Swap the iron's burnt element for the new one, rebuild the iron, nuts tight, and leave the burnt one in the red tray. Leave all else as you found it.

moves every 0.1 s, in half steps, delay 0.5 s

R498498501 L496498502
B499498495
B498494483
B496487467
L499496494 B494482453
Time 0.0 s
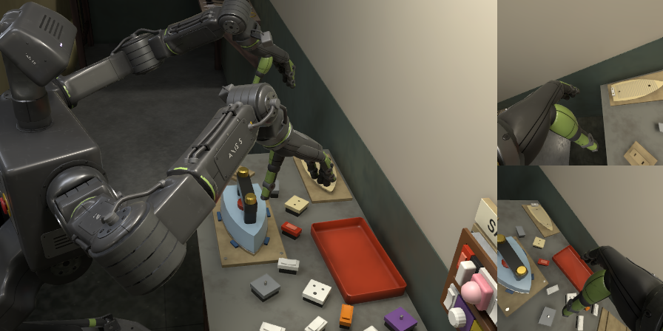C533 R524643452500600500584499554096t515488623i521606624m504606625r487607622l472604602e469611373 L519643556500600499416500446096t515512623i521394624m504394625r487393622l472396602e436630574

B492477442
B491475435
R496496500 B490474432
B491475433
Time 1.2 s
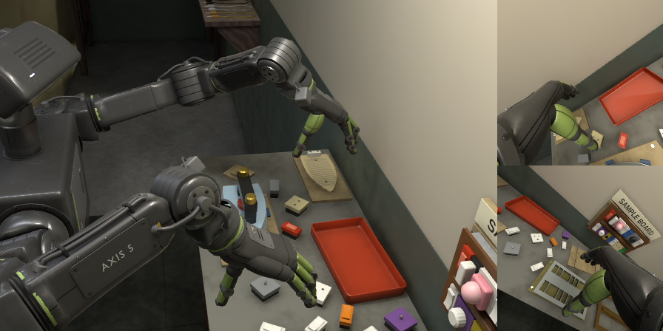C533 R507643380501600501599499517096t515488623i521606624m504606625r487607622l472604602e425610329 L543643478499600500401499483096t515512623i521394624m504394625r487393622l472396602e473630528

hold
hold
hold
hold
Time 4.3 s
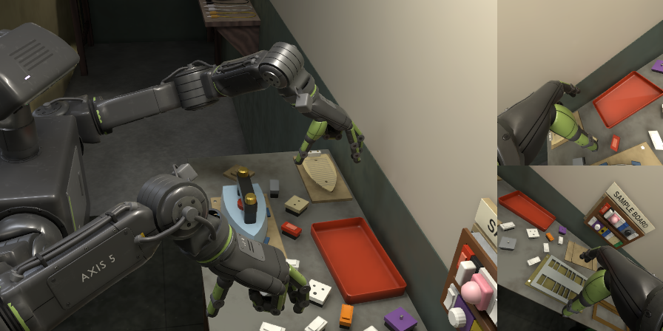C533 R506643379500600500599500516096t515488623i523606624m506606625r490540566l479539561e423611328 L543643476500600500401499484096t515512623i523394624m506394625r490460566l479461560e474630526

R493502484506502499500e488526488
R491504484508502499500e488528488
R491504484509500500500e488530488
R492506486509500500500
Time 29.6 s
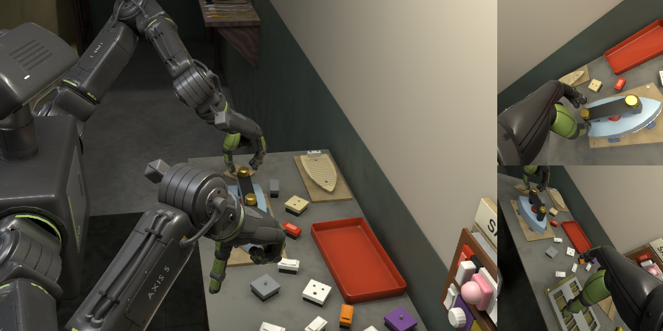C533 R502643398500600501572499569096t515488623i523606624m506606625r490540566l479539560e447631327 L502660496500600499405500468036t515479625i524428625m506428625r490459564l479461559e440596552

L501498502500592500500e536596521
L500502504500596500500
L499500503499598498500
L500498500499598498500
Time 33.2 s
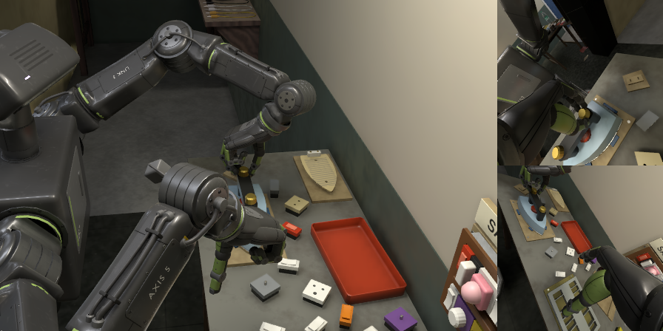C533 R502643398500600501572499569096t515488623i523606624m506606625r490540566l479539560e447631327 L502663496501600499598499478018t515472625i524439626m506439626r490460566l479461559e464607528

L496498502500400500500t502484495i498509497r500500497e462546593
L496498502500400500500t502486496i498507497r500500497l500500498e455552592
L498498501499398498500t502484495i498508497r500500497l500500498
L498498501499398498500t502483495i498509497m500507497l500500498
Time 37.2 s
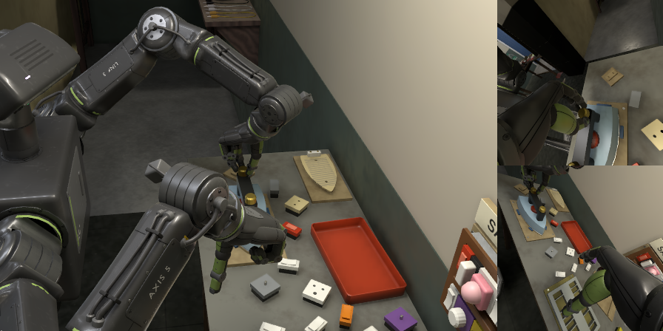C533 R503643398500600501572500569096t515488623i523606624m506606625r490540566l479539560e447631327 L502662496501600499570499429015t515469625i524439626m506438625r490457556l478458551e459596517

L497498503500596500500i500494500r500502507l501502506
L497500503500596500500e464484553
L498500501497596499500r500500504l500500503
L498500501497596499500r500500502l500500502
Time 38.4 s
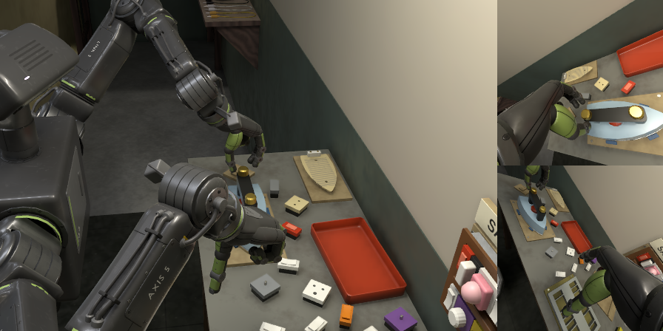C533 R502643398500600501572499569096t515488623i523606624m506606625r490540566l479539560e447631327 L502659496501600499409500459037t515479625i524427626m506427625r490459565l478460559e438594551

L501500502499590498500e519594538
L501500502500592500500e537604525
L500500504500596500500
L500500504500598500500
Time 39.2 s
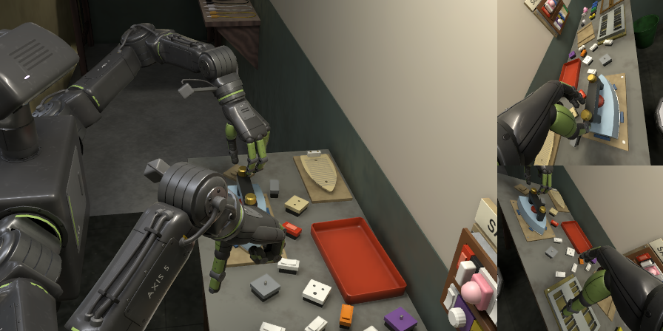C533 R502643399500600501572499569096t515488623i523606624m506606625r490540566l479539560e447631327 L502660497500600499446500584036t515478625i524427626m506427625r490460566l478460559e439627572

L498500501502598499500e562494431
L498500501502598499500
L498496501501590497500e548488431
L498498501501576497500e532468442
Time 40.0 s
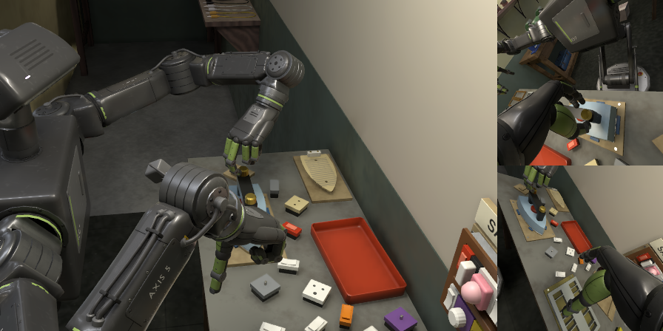C533 R503643398500600501572500569096t515488623i523606624m506606625r490540566l479539560e447631327 L502660496500600498578501562036t515478625i524427626m506427625r490460566l478460559e464632549

L497502503500568500500e490436432
L499506503500564500500e494464450
L500510504500550500500
L497512503500532500500
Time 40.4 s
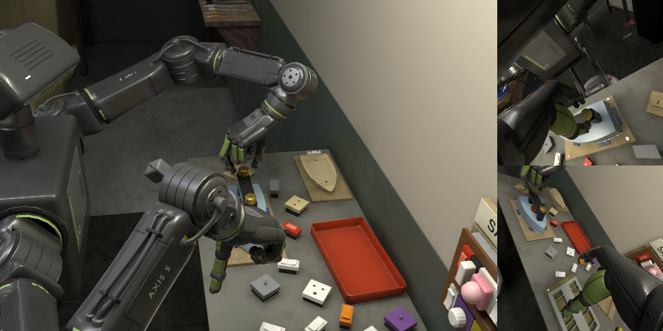C533 R502643398500600501572500569096t515488623i523606624m506606625r490540566l479539560e447631327 L502660496501600499599499514036t515478625i524427626m506427625r490460566l478460559e465614536

L498508501500516500500
L498502501
hold
hold
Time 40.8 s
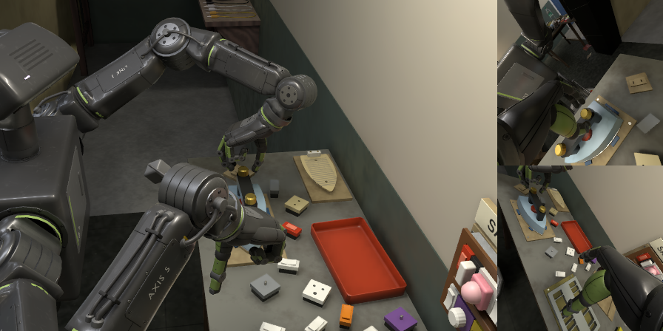C533 R502643398500600501572500569096t515488623i523606624m506606625r490540566l479539560e447631327 L502661496501600499596499472036t515478625i524427626m506427625r490460566l478460559e463605526

L497498503499498498500t500494500i500506500m501505500
L497500503499494498500
L498500501500494500500t500495500i500507500m500505500
L498498501500494500500t500495500i500507500m500505500
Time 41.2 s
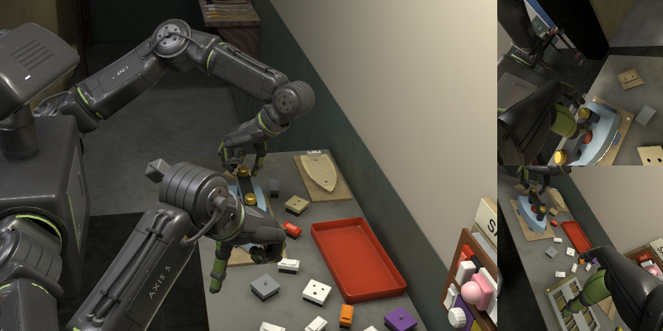C533 R502643398500600501572500569096t515488623i523606624m506606625r490540566l479539560e447631327 L502663496501600499592499462036t515478625i524427626m506427625r490460566l478460559e464605525

L498498501500494500500t500495500i500507500m500505500
L498498501500494500500t500495500i500507500m500505500
L498498501500484500500t500500499i500502499m500505500
L498498501500470500500t500498499i499504499m500501500e504518520
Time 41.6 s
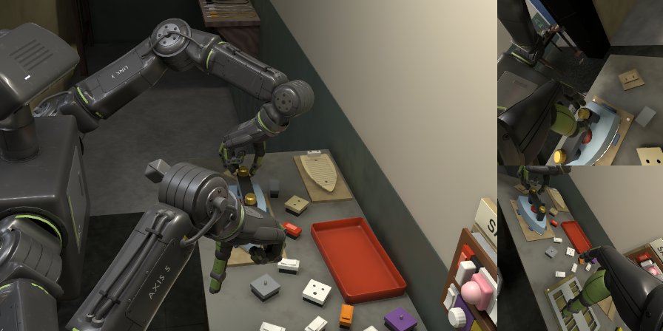C533 R502643398500600501572500569096t515488623i523606624m506606625r490540566l479539560e447631327 L502663496501600499593498464026t515474625i524433626m507432625r490460566l478460559e463605526

L498500501500448500500t501491498i499507498m500503499e506534539
L499500503500428500500t501485496i498509497m499505497r500500497l501500498
L499498503500412500500t502482495i498511497m499507497e487520556
L498498501500402500500r500500497l501500497e478526573
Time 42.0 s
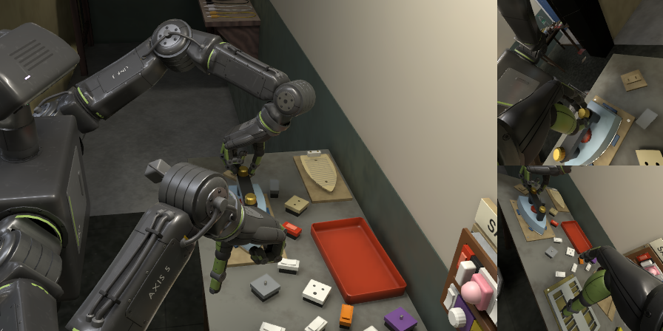C533 R502643398500600501572500569096t515488623i523606624m506606625r490540566l479539560e447631327 L502663496501600499595499469018t515470625i524438627m506437626r490460566l478460559e464606526

L498498501499400498500i498511496m500507497r500500497e470532585
L498498501499400498500t502484495l500500498e461542591
L498498501500400500500r500500497l500500498e455552592
L498498501498398501500
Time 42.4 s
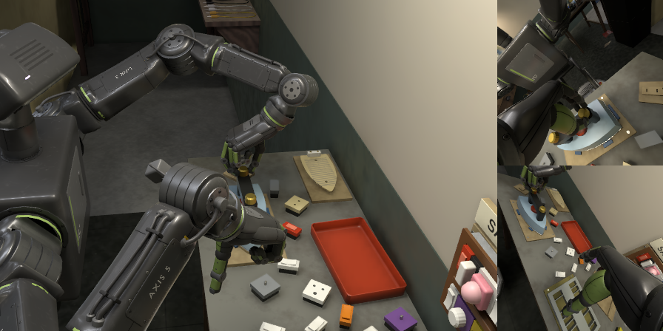C533 R503643398500600501572500569096t515488623i523606624m506606625r490540566l479539560e447631327 L502663496501600500597499523015t515469624i524439626m506438625r490460564l479460557e463611536

L498498501498398501500r500499497l500499498
L498498501500398500500
L498498501500398500500r500499498l500499498e427472543
L498498501497400499500t502485496i498510497m500505498l500499498
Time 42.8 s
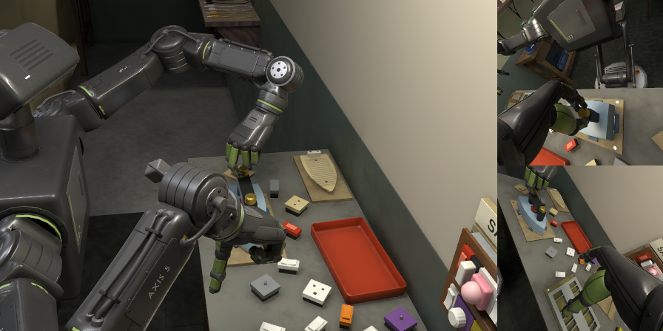C533 R502643398500600501572499569096t515488623i523606624m506606625r490540566l479539560e447631327 L502663496501600500555499583015t515469624i524439626m506438625r490460561l479460555e456620555

L498498501497406499500t502484495m500506497r499499499e441450510
L500498500498412501500
L499498498500416500500r500499499
L499498498500418500500r500499499e468418457
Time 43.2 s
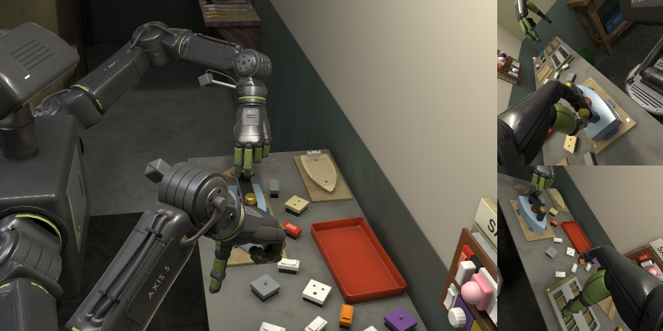C533 R502643398500600501572500569096t515488623i523606624m506606625r490540566l479539560e447631327 L502663497501600500482500598015t515469624i524439626m506438625r490459558l478459553e441618567

L500498500498420501500
L498498501498418501500e493432440
L498498501500418500500e515462454
L500498500500414500500e541490464
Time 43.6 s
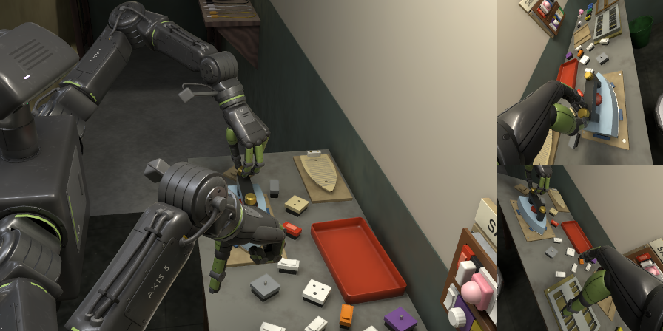C533 R502643399500600501572500569096t515488623i523606624m506606625r490540566l479539560e447631327 L502662497501600500424501565015t514469624i524439626m506438625r490458557l478458551e430606567

L501498502500404500500e561502460
L501498502500398500500t504484495i498511496r500499500
L501498502500398500500
L501498502501398502500
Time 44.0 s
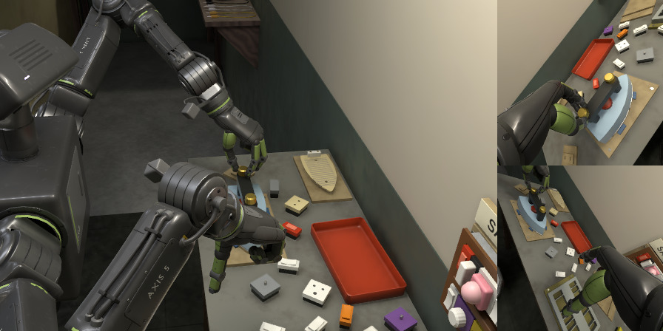C533 R502643398500600501572499569096t515488623i523606624m506606625r490540566l479539560e447631327 L502662497501600500402501517015t514468624i524439626m506437625r490458556l478458551e427593558

L501498502501398502500
L501498502500398500500e550510430
L501498502498398501500
L499498503498400501500
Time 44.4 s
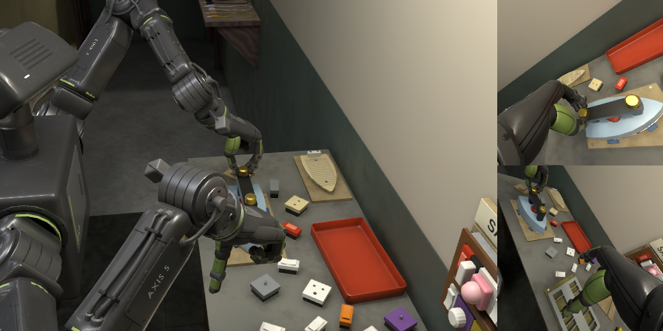C533 R502643398500600501572500569096t515488623i523606624m506606625r490540566l479539560e447631327 L502662496502600500420501440015t515469624i525440626m506438625r490457556l478458551e440589542

L499498503498400501500
L499498503498402501500
L499498503498410501500
L499498503498430501500
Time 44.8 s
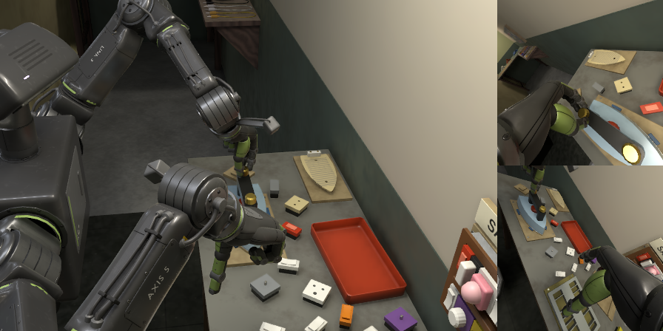C533 R502643398500600501572500569096t515488623i523606624m506606625r490540566l479539560e447631327 L502663496502600500484500401015t514469624i525440626m506438625r490457556l478458551e450590527

L499498503500452500500e511508484
L498496501500474500500
L498492501500490500500t505483495i497510497m500506498
L497490503
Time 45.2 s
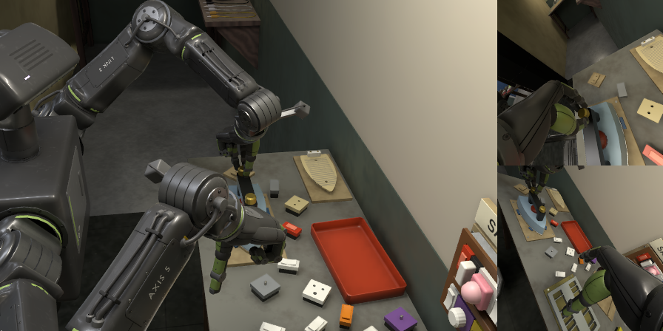C533 R502643398500600501572500569096t515488623i523606624m506606625r490540566l479539560e447631327 L502663496502600499553499415015t514469624i525440626m506438625r490457556l478458551e457595519

hold
hold
L498492501500502500500t503484495
L498486501500510500500t501492498i499505498m500503499
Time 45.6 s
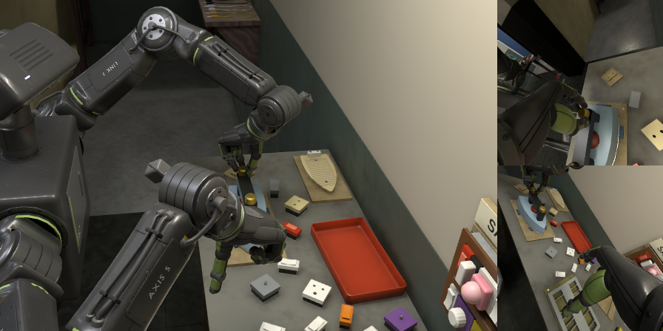C533 R502643398500600501572500569096t515488623i523606624m506606625r490540566l479539560e447631327 L502662496501600499572499430015t515469624i525439626m506438625r490457556l478458551e459596517

L499480503499522498500t500501500i500500499m500499500e487486495
L496480502497540499500t499502500i500498500m500498500e482480499
L496488500500558500500t499505500i500495500m500496500e481480506
L498496501500576500500t499510500i500487500m500490500r500502503l500501501e478480519
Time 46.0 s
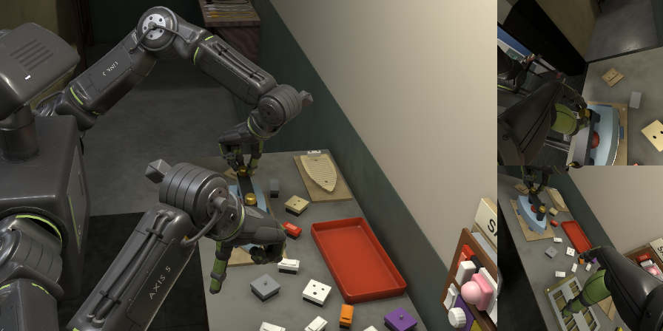C533 R503643398500600501572500569096t515488623i523606624m506606625r490540566l479539560e447631327 L502662496501600499571499430015t516469625i524439626m506438625r490457556l478458551e459596517

L499500503500590500500i500490500r500503504l501502505
L499500503500598500500r500503504l500501504
L496500502500598500500t500501500i500499500r500501505l500501503e462484554
L496500502497598499500r500500504l500500502
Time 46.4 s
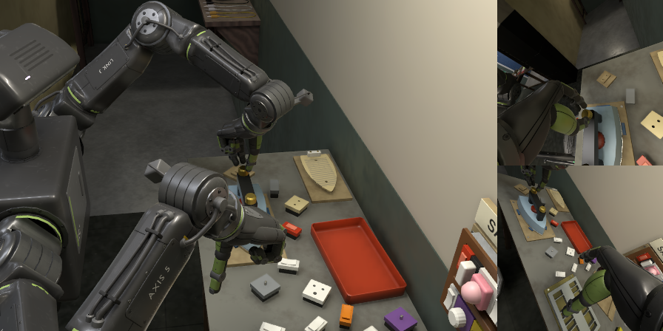C533 R502643398500600501572499569096t515488623i523606624m506606625r490540566l479539560e447631327 L501659496501600499548499412020t516471625i524437626m506436625r490457556l478458551e455592518

L498498501497596499500r500499503
L498500501500596500500r500500502l501500502e463512580
L498500501500598500500r500500502
L498500501500598500500r500500502l500500502
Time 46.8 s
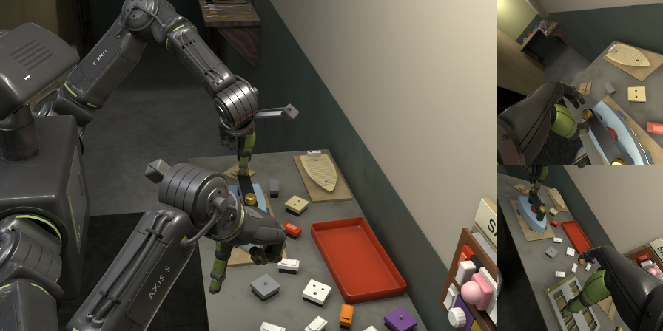C533 R502643398500600501572500569096t515488623i523606624m506606625r490540566l479539560e447631327 L502659496501600500479500402036t515479624i524427626m506428625r490460561l478460555e448588528

L498500501499598498500e463550590
L499500503497596499500
L499500503498596501500
L499500503500594500500l501501501
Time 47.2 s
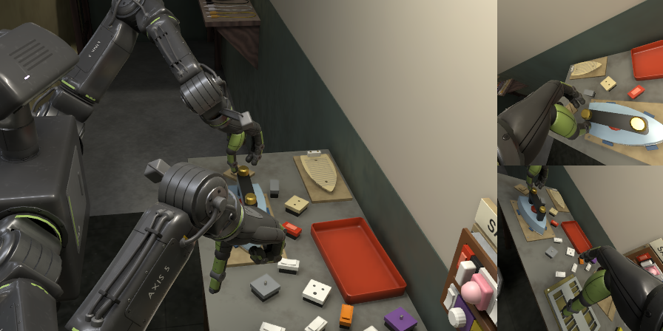C533 R502643398500600501572499569096t515488623i523606624m506606625r490540566l479539560e447631327 L502659496500600499418500443036t515479625i524427626m506428625r490460565l479460558e440591545

L498498501499590498500
L500498500499590498500e519592538
L501500502499594498500e540610526
L501502506500596500500e546588506
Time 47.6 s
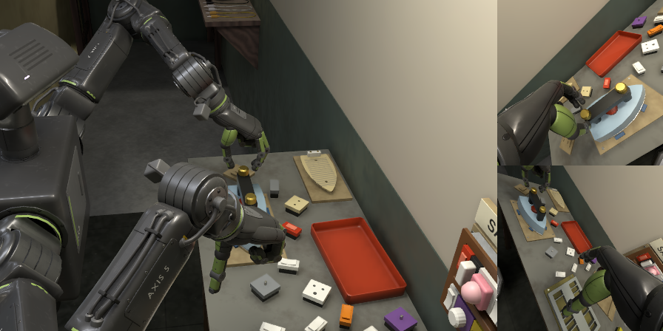C533 R502643398500600501572499569096t515488623i523606624m506606625r490540566l479539560e447631327 L502659496500600499400500504036t515479625i524427626m506428625r490460566l478460559e435600560

L500500504500598500500
L498498501500600500500
L499500498499598498500
L499500498499598498500e564512448
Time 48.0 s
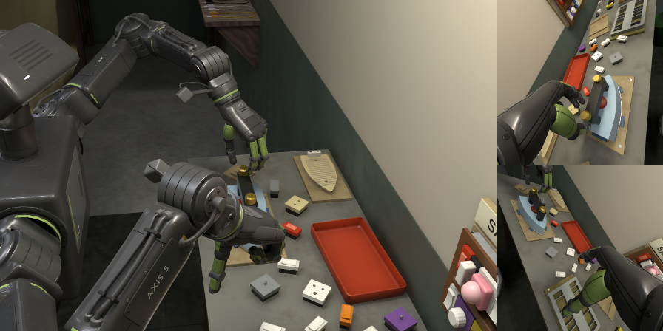C533 R502643398500600501572499569096t515488623i523606624m506606625r490540566l479539560e447631327 L502659496501600499426501567036t515479625i524427626m506428625r490460566l479461560e434617571

L498500501502598499500
L498498501502600499500e562494431
L498498501499598498500
L498498501499588498500e547492433
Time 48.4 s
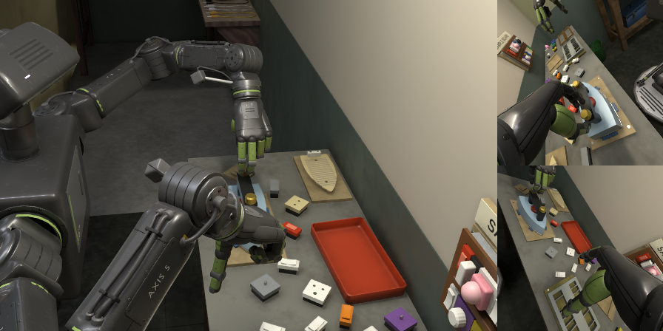C533 R502643399500600501572500569096t515488623i523606624m506606625r490540566l479539560e447631327 L502659497500600499490501600036t515479625i524427626m506428625r490460566l479461560e445631569

L498500501502578499500e531470441
L498498501502570499500e513426444
L498498501502568499500e497396438
L499498503501568497500e490394428
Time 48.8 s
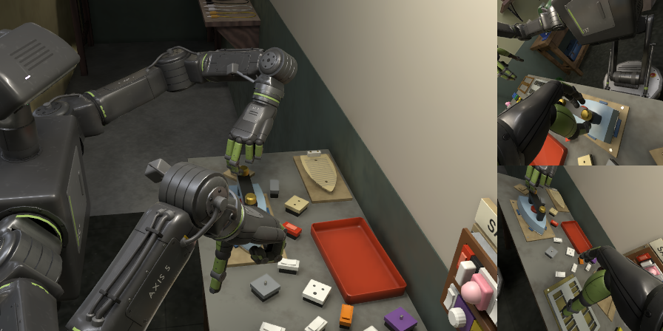C533 R503643398500600501572500569096t515488623i523606624m506606625r490540566l479539560e447631327 L501660496500600498567501574036t515479625i524427626m506428625r490460566l479461560e462633553

L499498503499568498500e489412424
L498502505500568500500e490436432
L498506505500566500500e493460449
L499510503500550500500
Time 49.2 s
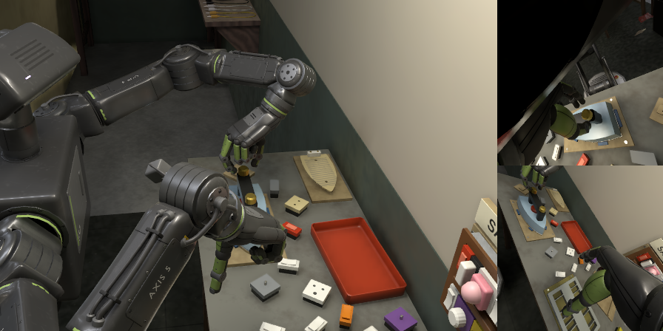C533 R502643398500600501572500569096t515488623i523606624m506606625r490540566l479539560e447631327 L501660496500600499596500527036t515479625i524427626m506428625r490460566l479461560e465619540

L498512501500532500500
L497508503500516500500
hold
L498500501
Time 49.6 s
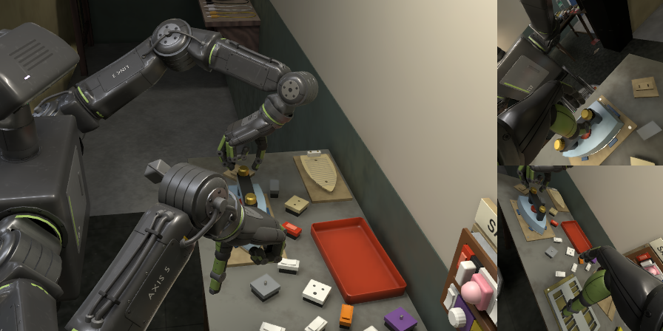C533 R502643398500600501572500569096t515488623i523606624m506606625r490540566l479539560e447631327 L502660496501600499597499476036t515479625i524427626m506428625r490460566l479461560e463604526

hold
L498498501
hold
hold
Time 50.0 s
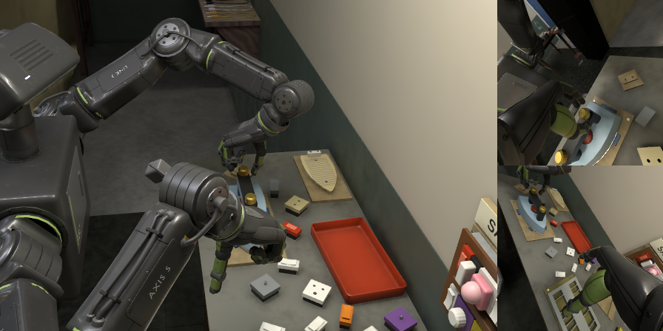C533 R503643399500600501572500569096t515488623i523606624m506606625r490540566l479539560e447631327 L502662496501600499592499462036t515479625i524427626m506428625r490460566l479461560e463605525

L497498503
hold
L499498503
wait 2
L498500501500498500500t500495500i500506500m500505500
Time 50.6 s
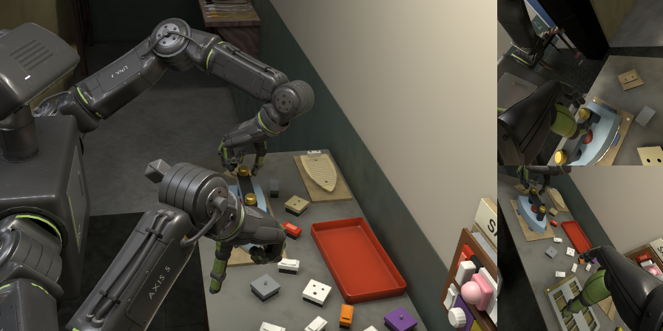C533 R502643398500600501572500569096t515488623i523606624m506606625r490540566l479539560e447631327 L502662496501600499592499462036t515479625i524427626m506428625r490460566l479461560e463605525

L497500499498496501500
L497500499497494499500t500495500i500507500m500505500
L496498502499494498500t500495500i500507500m500505500
L497498503500494500500t500495500i500506500m500505500
L499498503500492500500t500495500i500507500m500505500
L498498501500486500500t500501500i500502499m500505500
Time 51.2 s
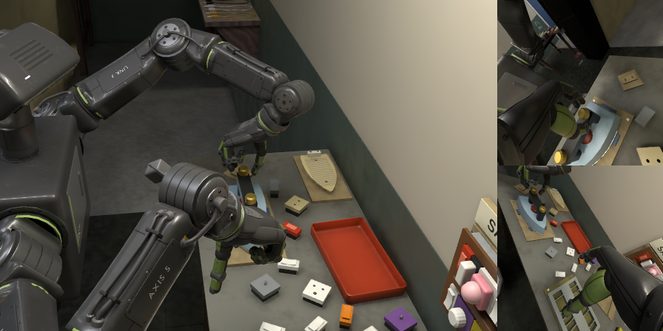C533 R502643398500600501572500569096t515488623i523606624m506606625r490540566l479539560e447631327 L502663496501600499593499463031t515476625i524430626m506430625r490460566l479461560e464605525

L498498501500476500500t500499500i499503499m500501500e505514515
L498500501500456500500t501492498i499506498m500502499r500500499l500500499e507530532
L499500503500434500500t501485496i499509498m500504498r500500497l500500498
L499498503500420500500t502482494i498510497m499506497l501500497
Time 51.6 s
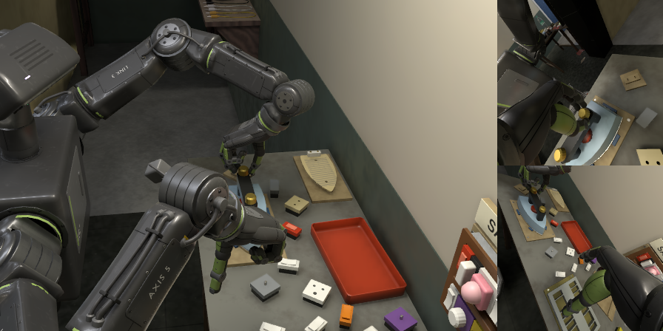C533 R502643398500600501572500569096t515488623i523606624m506606625r490540566l479539560e447631327 L502663496501600499594498467020t515471625i524437626m506436625r490460566l479461560e463605526

L498498501500412500500r500500497e484524564
L496498502500408500500t503485495m499507497r500500497l501499497e478534580
L498498501500406500500i498510496r500500497e470540585
L498498501500406500500m500506498r500500497l500500498e463548586
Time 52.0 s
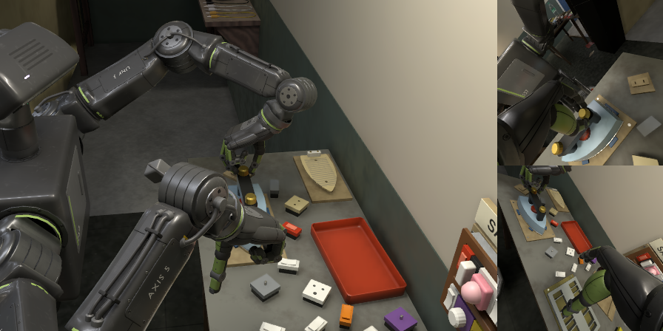C533 R502643398500600501572499569096t515488623i523606624m506606625r490540566l479539560e447631327 L502663496501600499599499487018t515471625i524439626m507438625r490460566l479461560e464608530

L498496501500406500500i498510497r500500497l500500498e456546583
L498496501500406500500
L498498501499406498500r500499497l500499498e434492559
L498498501499406498500
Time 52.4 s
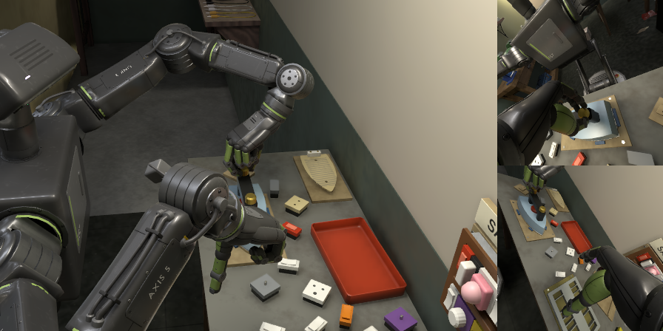C533 R502643399500600501572500569096t515488623i523606624m506606625r490540566l479539560e447631327 L502663496501600499582499557015t515469624i524439626m506439625r490460562l479461556e459616548

L498498501498406501500e434472538
L498498501498406501500r499499499l500499499
L498498501500408500500e442448508
L497498499498416501500
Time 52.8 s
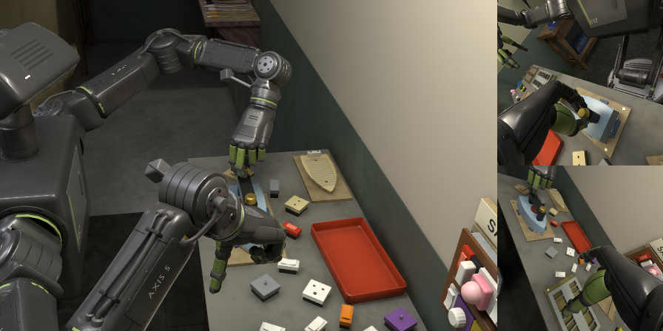C533 R503643399500600501572500569096t515488623i523606624m506606625r490540566l479539560e447631327 L502662497501600500525500597015t515469624i524439626m506439625r491460559l479460553e448621563

L497496499498426501500r500498499l500499499
L498498501500446500500e482464488
L500496500500466500500e496486495
L500494500500482500500e502502499
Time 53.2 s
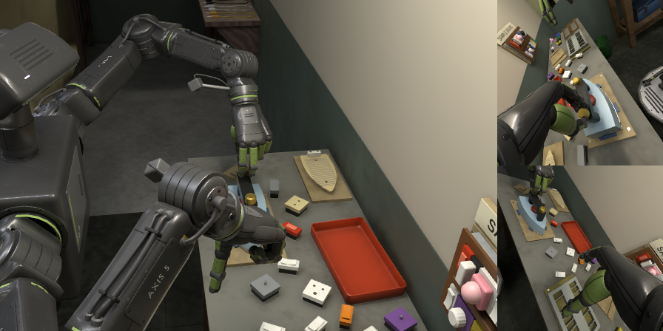C533 R502643399500600501572500569096t515488623i523606624m506606625r490540566l479539560e447631327 L502662497501600500455501590015t515469624i524439626m506439625r490459557l479459552e434612569

L500490500t502489497i499508497m500503498
Lt502488497m500504498
Lt502487497i499509497m500505498
Lt502485496i498510497
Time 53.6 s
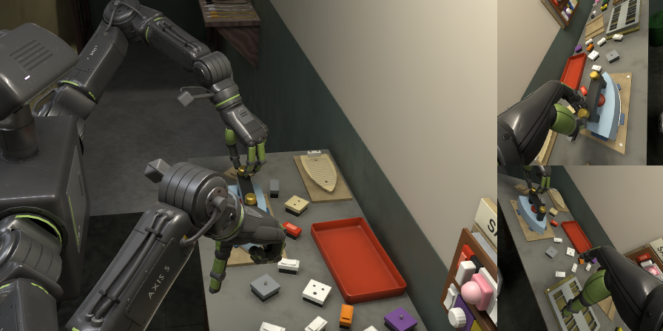C533 R502643398500600501572499569096t515488623i523606624m506606625r490540566l479539560e447631327 L502662497501600500419501559015t514469624i524439626m506439625r490457556l478458551e430605567

Lt503483495m500506498
L498494501500498500500
L497498499500488500500
L496502500500474500500e500486491
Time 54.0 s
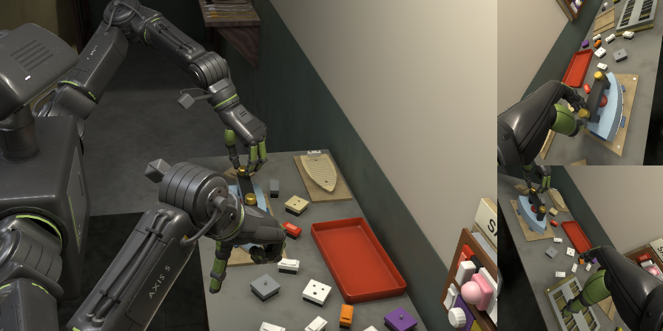C533 R502643399500600501572500569096t515488623i523606624m506606625r490540566l479539560e447631327 L502662497501600500416501555015t514470624i525440626m506439625r490457556l478458551e430605567

L496502500501454502500e505482487
L496502500501434502500
L496502502501418502500e519460454
L498502501501408502500
L498502501501404502500
